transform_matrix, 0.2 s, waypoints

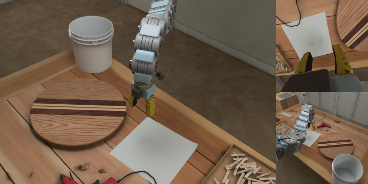R 562 -472 194, 0 0 -100, -88 -48 0, 65. Base. Camera 1261 -826 979, -68 32 -66, 40 92 4
matrix: 0.483 -0.876 -0.002 0.562 -0.876 -0.483 0.000 -0.472 -0.001 0.002 -1.000 0.194; gripper: 0.065
base: 0.000 0.000 0.000

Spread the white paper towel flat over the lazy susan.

matrix: 0.483 -0.876 -0.002 0.562 -0.876 -0.483 0.000 -0.472 -0.001 0.002 -1.000 0.173; gripper: 0.064
